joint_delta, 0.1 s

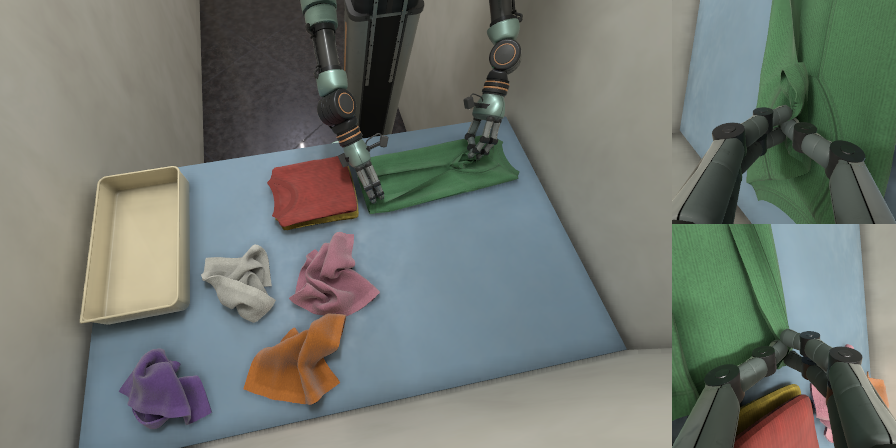R joints -25 -6 86 50 -21 -49, 388 -128 39, 71 30 -63, 68 -9 73, 0, tips 0 -5 146, 12 5 147, -12 6 147. L joints -36 0 96 53 -23 -41, 319 164 50, 67 -32 -67, -74 -16 -66, 0, tips 0 6 146, 12 -1 147, -12 -5 146. Torso joints 881. Base. Camera 758 -306 760, -39 8 -92, 19 98 0

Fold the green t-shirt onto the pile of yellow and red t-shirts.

R498501500506501495500t500517492i500488494m500488495 L493501501513504487500t500470480i500524485m500523487
